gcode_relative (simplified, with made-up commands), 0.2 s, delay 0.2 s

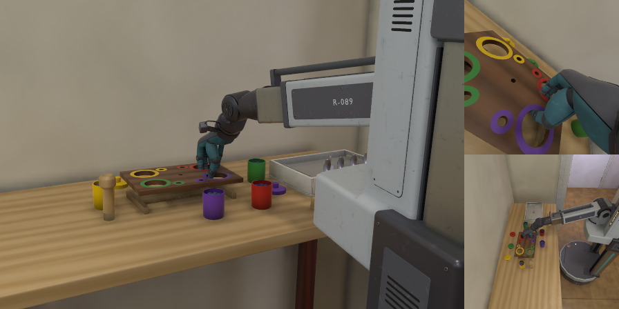R 663 250 60, 3 7 -100, 98 20 4, 32, tips 16 27 122, 20 74 123, 3 73 122, -13 73 119, -28 72 108. Base. Camera -598 592 464, 92 -30 -26, -31 -95 2

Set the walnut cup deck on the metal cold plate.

G91 G1 X-0.6 Y-2.1 Z1.9 A0.0 B0.0 C0.0 S17.1
